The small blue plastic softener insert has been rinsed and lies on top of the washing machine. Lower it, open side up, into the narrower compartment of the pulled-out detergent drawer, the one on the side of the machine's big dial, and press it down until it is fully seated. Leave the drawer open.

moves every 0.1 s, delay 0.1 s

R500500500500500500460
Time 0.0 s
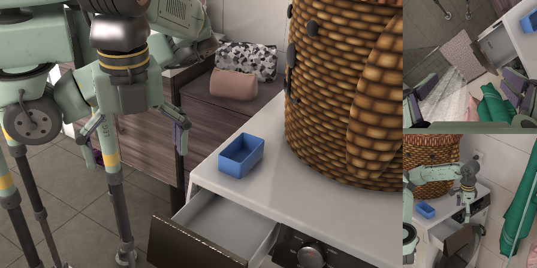C534 R474585361500600500594500533120e493567438

R503503504500503500460
R509507511500508500460e499506514
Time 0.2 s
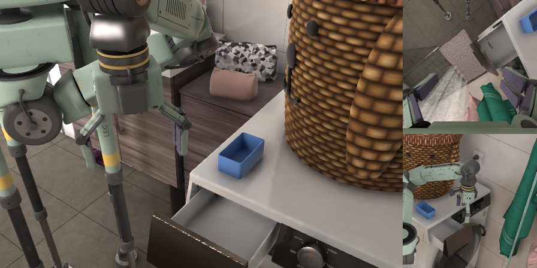C534 R474585361500600500595500532118e493567438

R515511520500512500460e495506527
R519515527500513500460e490505537
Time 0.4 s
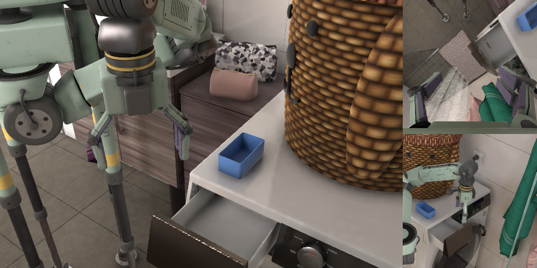C534 R477587364500600500597500525104e493568441

R522517530501514501460e485501540
R524518532503516501460e480494540
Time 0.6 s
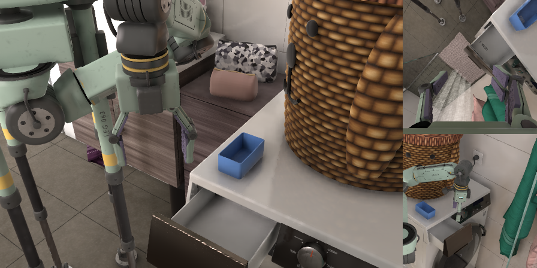C534 R481591370500600500599500516086e491569448

R524518532505517502460e477486535
R524518533506518503461e478486529
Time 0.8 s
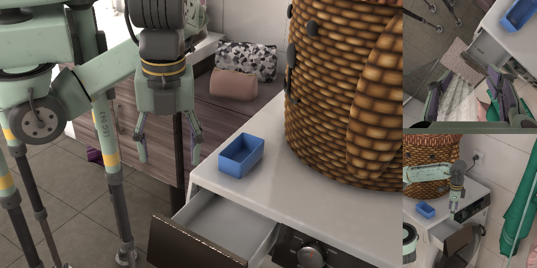C534 R486595377499600503600501504068e487569457

R524518533507518504500e481489523
R525518533506518504500e485494518
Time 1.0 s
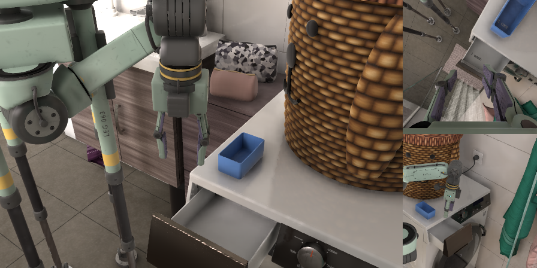C534 R491599384496600508599504490049e482566463

R525516533506517504500e490501515
R524515533506517504500e492503513
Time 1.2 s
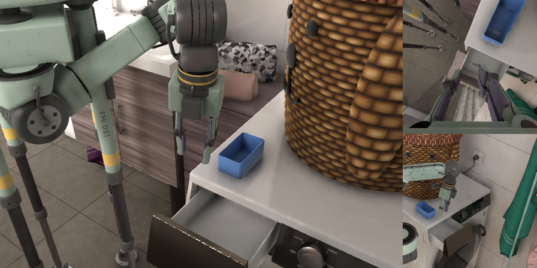C534 R496602391494599512597508478034e479564467

R525515534506517505500e493503511
R524513533506516505500e494502509
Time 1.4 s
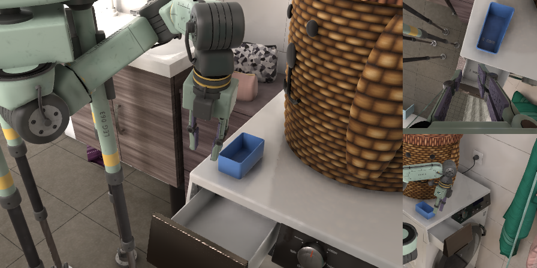C534 R501606398493598517593513467033e477565470

R524512533506515505500e494499507
R522510530506514505500e497500504
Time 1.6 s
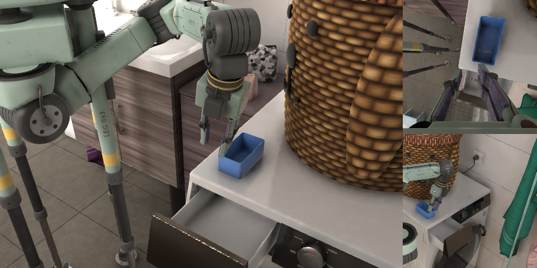C534 R506608406491597522588518457033e476566472

R519508525505511505500e499502502
R515506519504507504500e500502501
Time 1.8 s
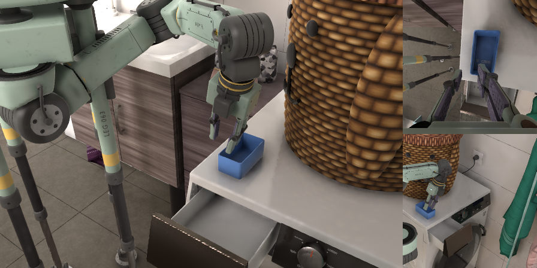C534 R510610410489596526584522451033e475566473

R508502512503503501500
R503500505
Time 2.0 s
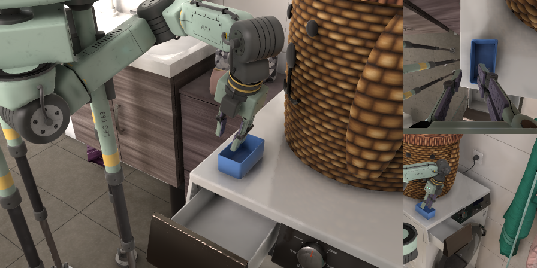C534 R514611416487595530580527447033e475566474

hold
hold
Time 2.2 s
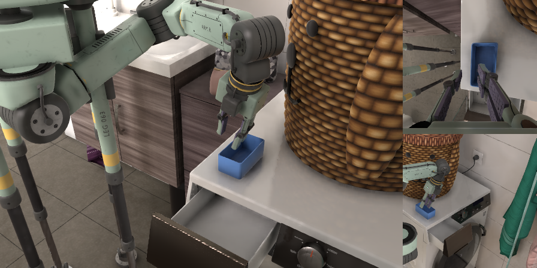C534 R514611416488594531580527447033e474566474

hold
R500500500
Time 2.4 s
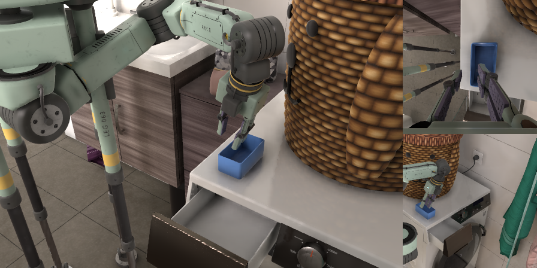C534 R514611416488594531580527447033e475566474

R500502500500501500500
R498508500499501499500
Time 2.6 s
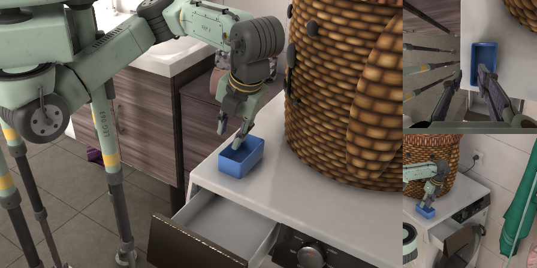C534 R514612416488594531580527447033e475566474

R496515500498501497500e493500508
R496520501498501497500e493502509
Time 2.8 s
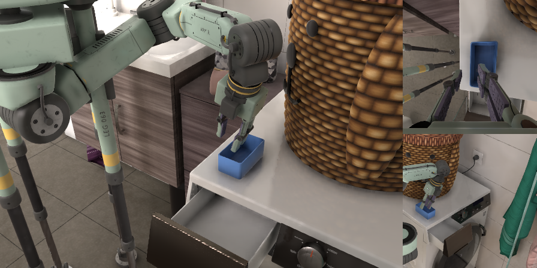C534 R513614416489595530580526446033e474567474

R496521501498501498500e498514509
R497519501e503522507
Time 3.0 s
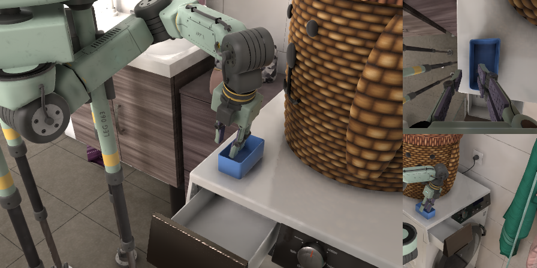C534 R513618416492595529580524445033e473567476

R499514501e504519505
R499507501e503510501
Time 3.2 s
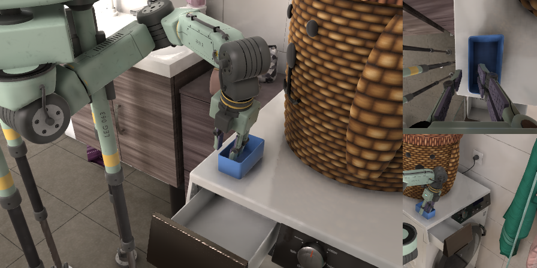C534 R512621416492596528580523444033e473572478

hold
hold
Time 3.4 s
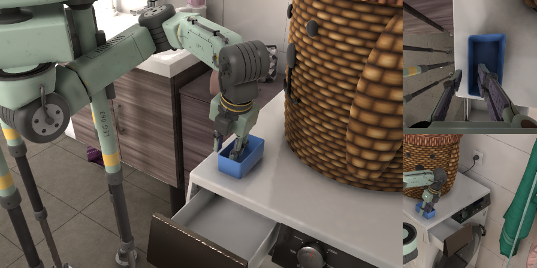C534 R512623417492596528580523444033e474574478

hold
R500500500500500499466
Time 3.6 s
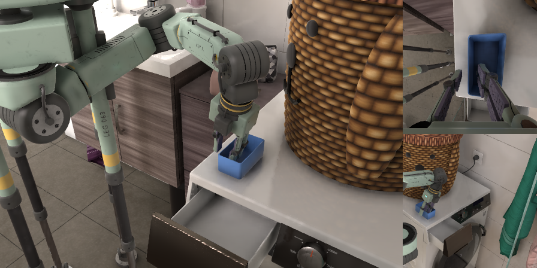C534 R512623417492596528580523444033e474574478

hold
hold
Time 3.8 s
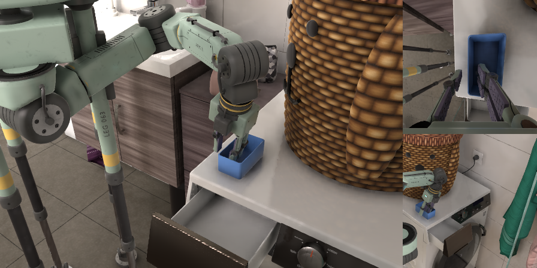C534 R512623417493596528580522444032e474574478

hold
hold
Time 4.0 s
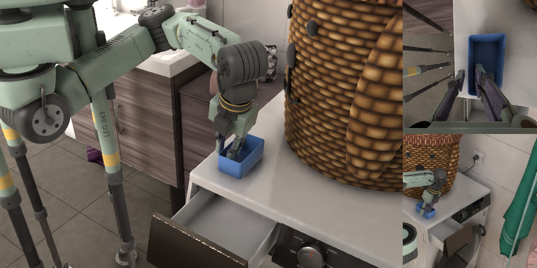C534 R512623417493596528580522444017e474574479

hold
hold
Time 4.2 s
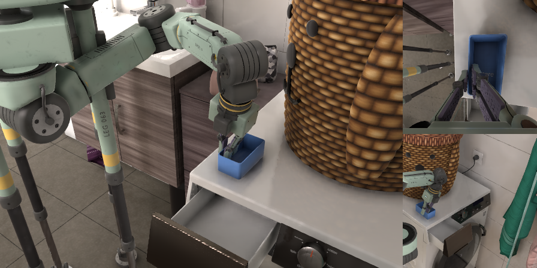C534 R512623417493596528580522444006e474574479

hold
hold
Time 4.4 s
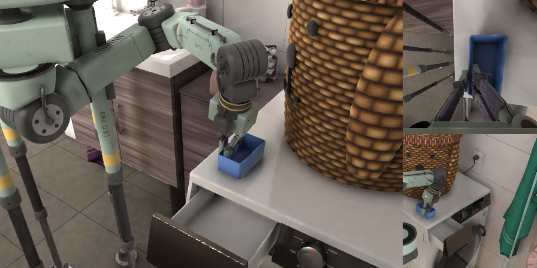C534 R512623416494596528580521444005e474574479

hold
R500494500e499489496
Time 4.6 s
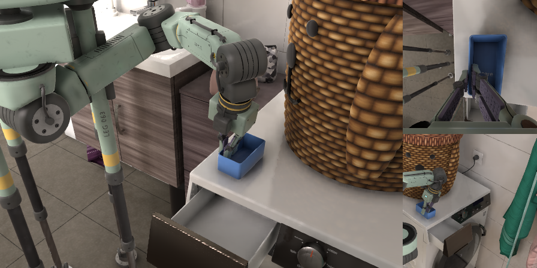C534 R512623416494596527580521444005e473574479

R500485497e498480493
R498479486e502475485
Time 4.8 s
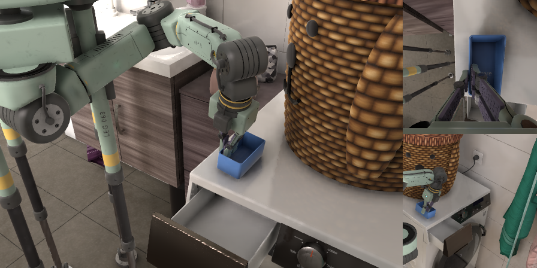C534 R512621416494596527580521444002e473573479

R497478473e511485479
R496485462499500498500
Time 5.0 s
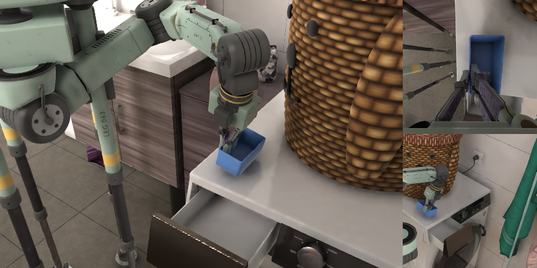C534 R511616412493596528580522444002e473568476

R496493456497500497500
R496498453496500495500
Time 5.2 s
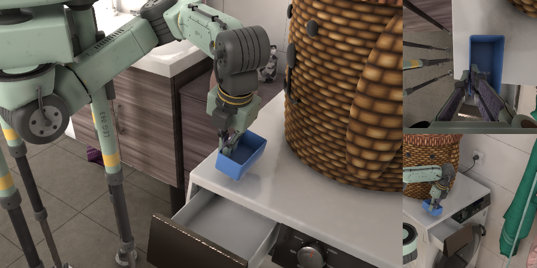C534 R511613404495596527581520444002e477566471

R496499452495500494500e514494474
R495500452495500493500e512492473
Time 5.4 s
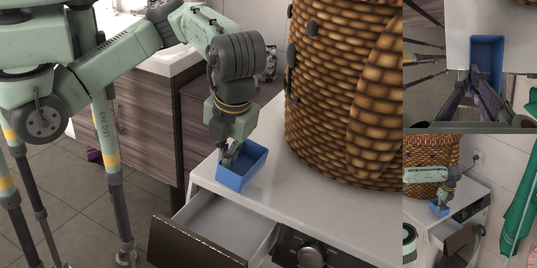C534 R510613394498597525581516444002e481566465

R496500454495500493500e512495474
R497505460495500494500e511499477
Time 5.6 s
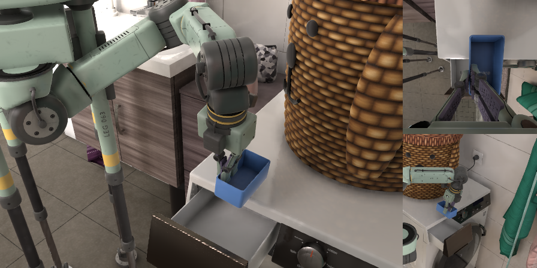C534 R509613383503598522582510443002e484564459

R497510468495500494500e508501483
R498514480e505503492
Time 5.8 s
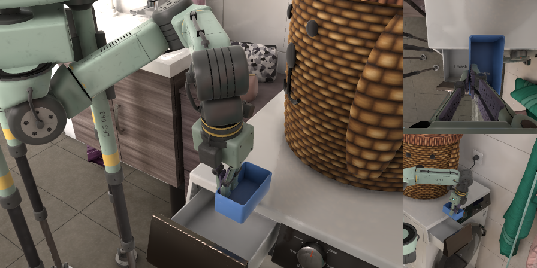C534 R509614375507598518582504443002e486563453

R499515490498500498500
R500510497
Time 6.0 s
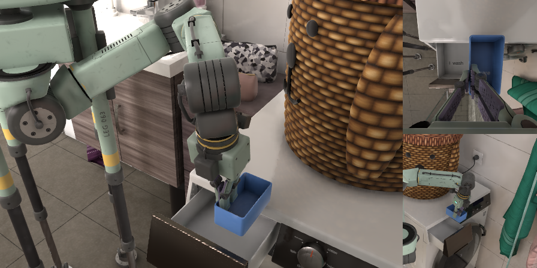C534 R508617372510598517582501443002e488564451

hold
hold
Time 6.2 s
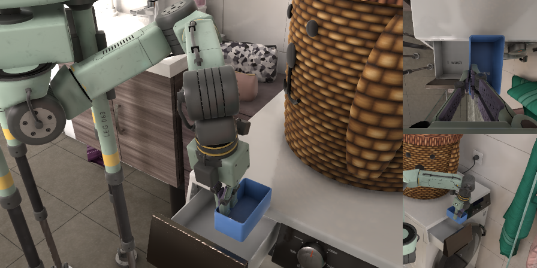C534 R508619371510598516582501443002e488565450

hold
hold
R500507501
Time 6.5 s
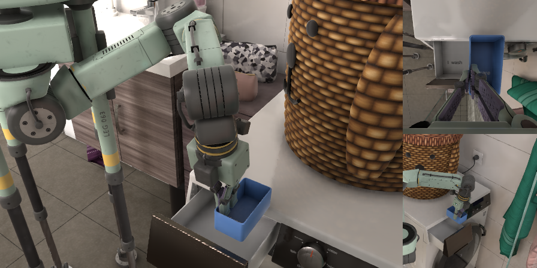C534 R508619371510598516582500443002e488565451

R500515501
R501521501
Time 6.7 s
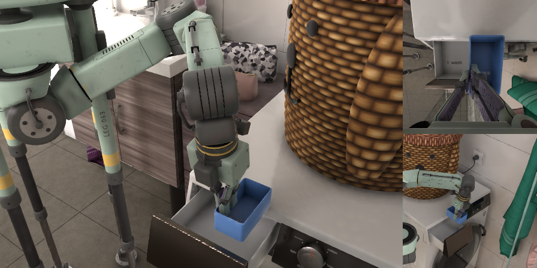C534 R508620371510598516582500443002e488566451

R501524501
R501525501e503510502
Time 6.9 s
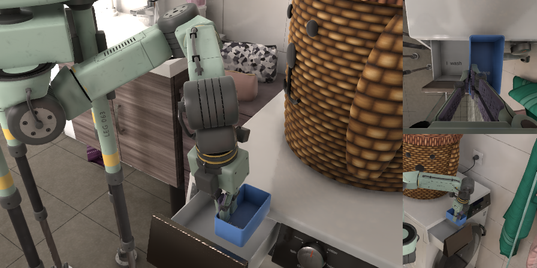C534 R508624372510598516582501443002e489568451

R500525501e502508503
R500524500
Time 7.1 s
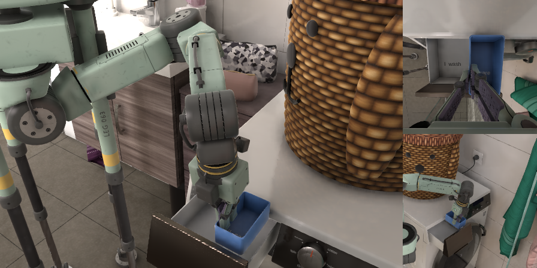C534 R509630372510598516582501443002e490570451

R500524500
R501524500
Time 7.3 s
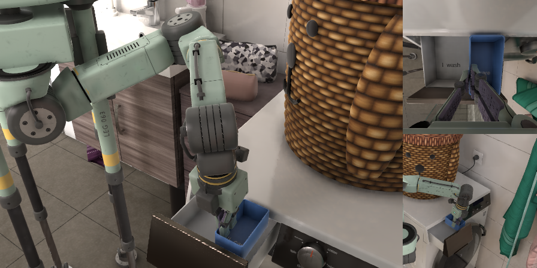C534 R509635372510598516582501443002e491572452

R501524500
R501521501
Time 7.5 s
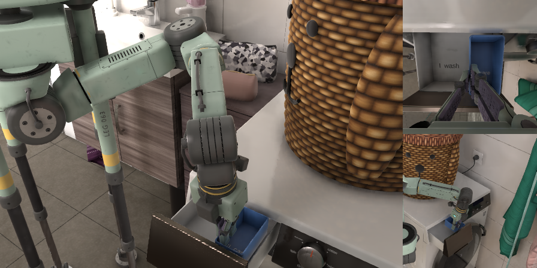C534 R509640372510598516582501443002e491575452

R502518501
R502514501e501505501
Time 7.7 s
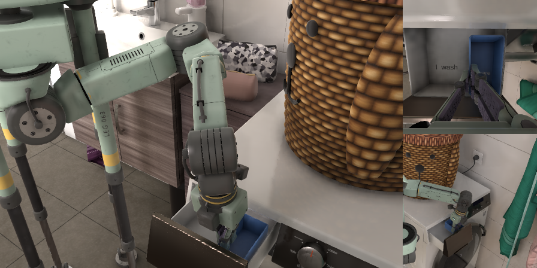C534 R509645372510598516582501443002e492578452

R502510501e500501501
R501505501
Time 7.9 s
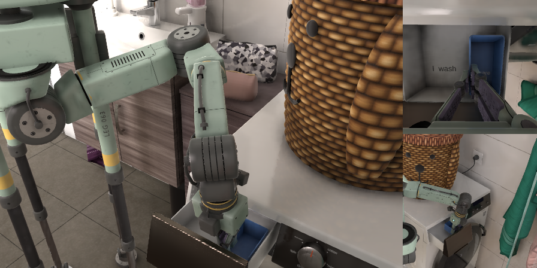C534 R510648372510598516582501443002e492579452

hold
hold
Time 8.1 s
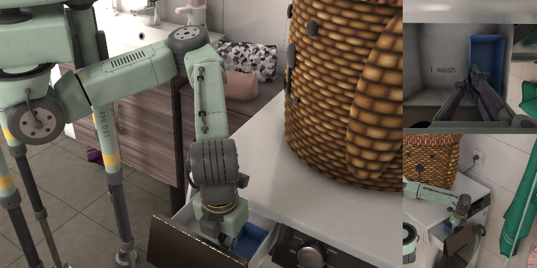C534 R510650372510598516582501443002e492579452

R500501500
R500504500
R500506500
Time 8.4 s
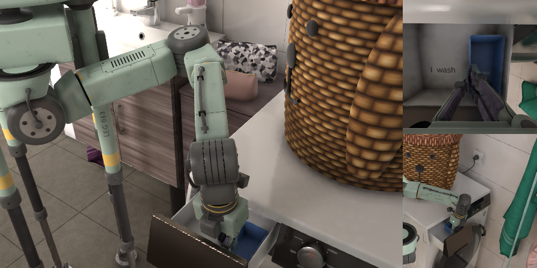C534 R510650372511598516582500443002e492579452

R500507500
R500509500
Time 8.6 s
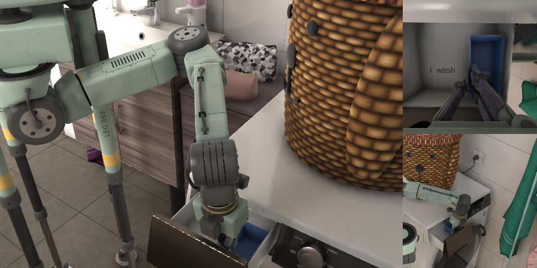C534 R510650372511598516582500443002e493580452

R500501500
hold
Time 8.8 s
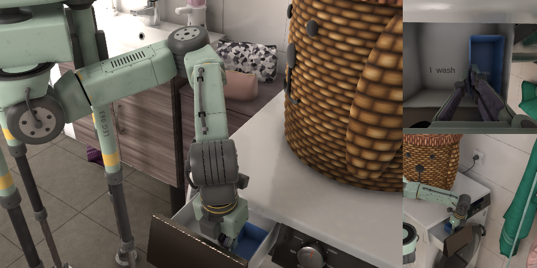C534 R510650372511598516582500443002e493580452

hold
hold
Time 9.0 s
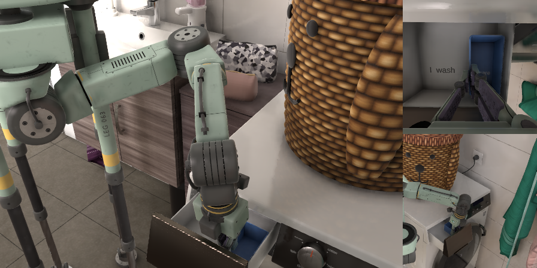C534 R510650372511598516582500443002e493580452

hold
hold
R500501500500500500514
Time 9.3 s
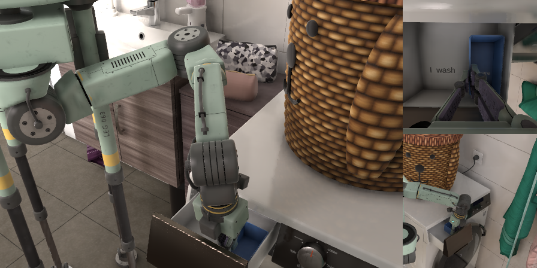C534 R510650372511598516582500443002e493580452

hold
hold
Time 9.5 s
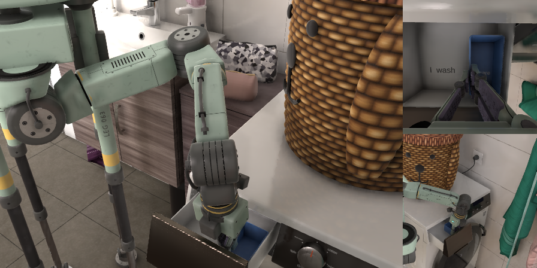C534 R510650372511598516582500443004e493580452

hold
hold
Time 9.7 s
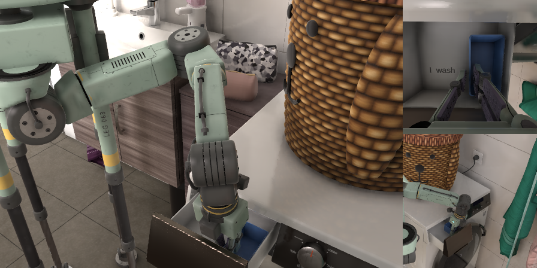C534 R510650372511598516582500443018e493580452

hold
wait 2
R500490500500500500540
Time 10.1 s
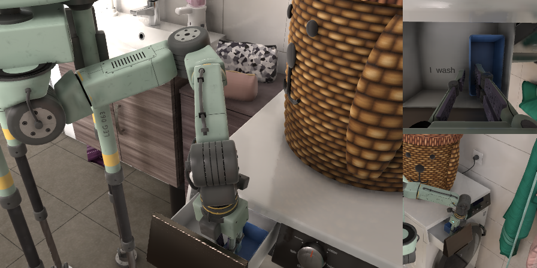C534 R510650372510598516582500443020e493580452

R500478500500500500540
R500465500500500500540
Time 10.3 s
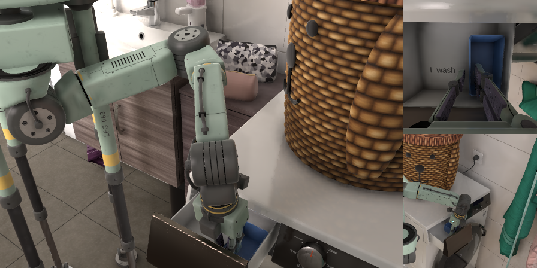C534 R510649372510598516582500443020e492579452

R500458500500500500540e494479501
R499453499500500500540e493475499
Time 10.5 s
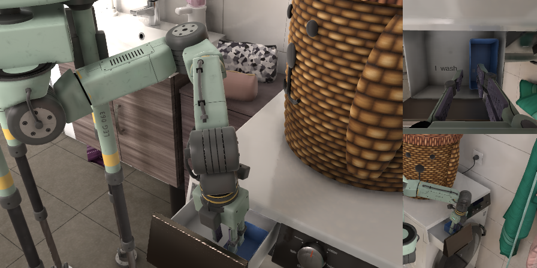C534 R510642372511598516582500443033e492577452

R498452498500500500540e493476497
R497456496500500500540e494479495
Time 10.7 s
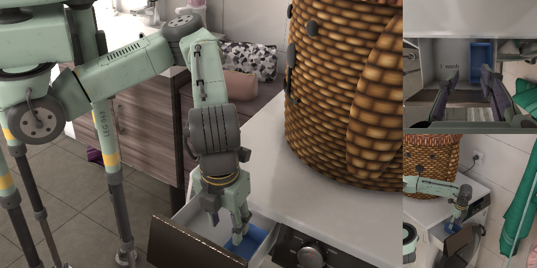C534 R510635372511598516582500443046e490571452

R497463496500500500540e495483495
R498472496e497487494
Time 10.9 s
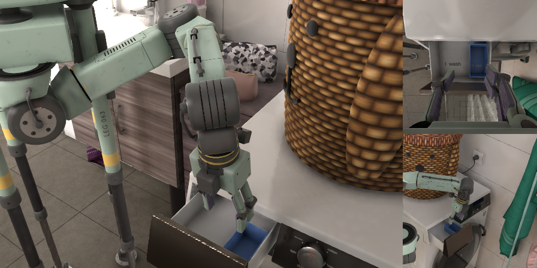C534 R509622372511598515582500443068e489567451

R499479497e498491495
R499489498e499495496
